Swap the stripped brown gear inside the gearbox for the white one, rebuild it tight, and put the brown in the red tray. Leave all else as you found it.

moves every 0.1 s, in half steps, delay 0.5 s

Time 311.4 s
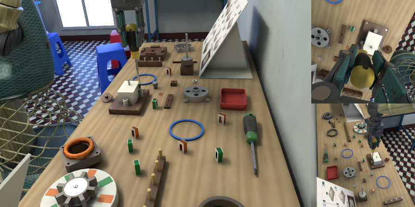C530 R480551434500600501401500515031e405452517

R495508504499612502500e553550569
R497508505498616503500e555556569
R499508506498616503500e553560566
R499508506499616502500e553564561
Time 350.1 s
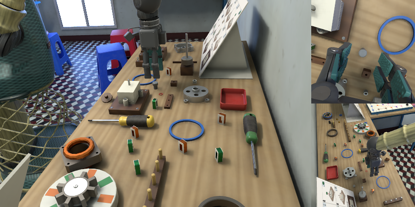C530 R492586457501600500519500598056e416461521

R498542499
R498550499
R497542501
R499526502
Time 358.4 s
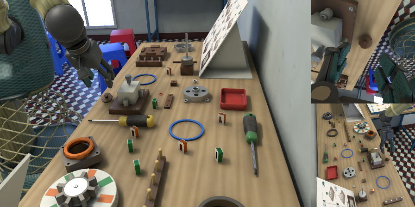C530 R450583435510586550402500519060e382448463

R500500500
hold
R499500502500498500464
R502506505500492500500
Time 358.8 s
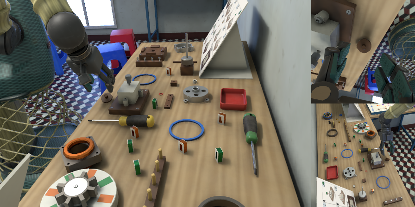C530 R450585435509586550402500518060e385449464

R505512507500484500500
R508522511500476500500e523516488
R507528516500472500500e527520488
R504534521500480500500e526518489
R502534522500490500500e520514493
R497526517e513508493
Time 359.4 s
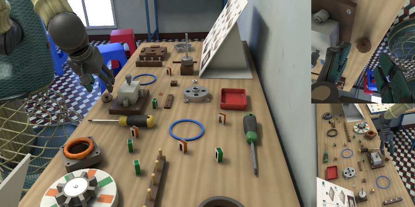C530 R450586435507586550401500514037e386450463

R499516511e506506497
Re501502498
hold
hold
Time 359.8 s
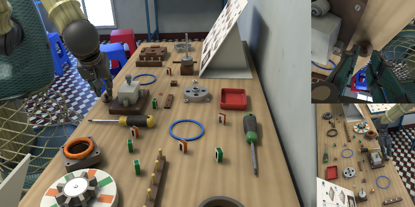C530 R451593439499586551400500498025e391454460

R499500502500500500476
hold
hold
hold
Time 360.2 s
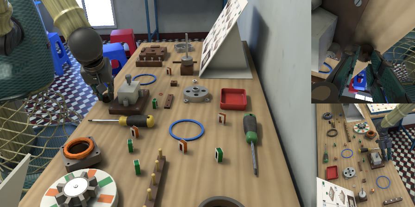C530 R451596441499586551400500497024e392454460

hold
hold
R500486500
R500470500
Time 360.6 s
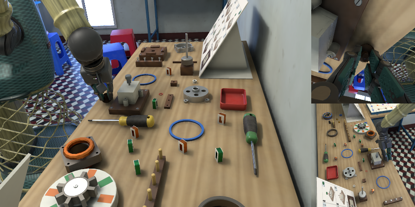C530 R451596441499586551400500497010e392454460

R502442501500502500500e477476529
R506420501e471470539
R523408496500508500500e473472540
R542414491500514500500e485480535
R569436488500522500500e509496525
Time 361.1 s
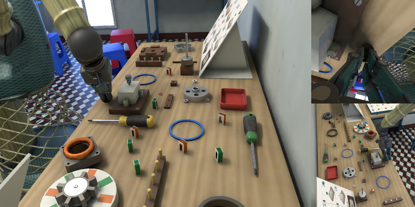C530 R451594441499586551400500497010e391453461

R591460484500530500500e531510515
R604482482500536500500e546520507
R608496478501538498500e555526503
R610500479501540498500e557530504
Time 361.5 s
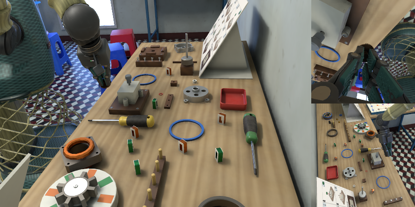C530 R454577440501586550400500502010e386447469

R610502479501540498500e558532507
R610500479499540497500e556534510
R611500477498540499500e558536511
R608500478498538499500e558538514
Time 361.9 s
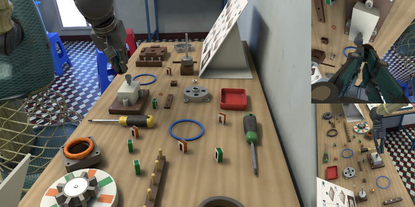C530 R474569437511586549403499524010e395451472

R610502479499538497500e558540514
R611502477499540497500e559544517
R609502476498540499500e558546519
R608500478498540499500e560550520
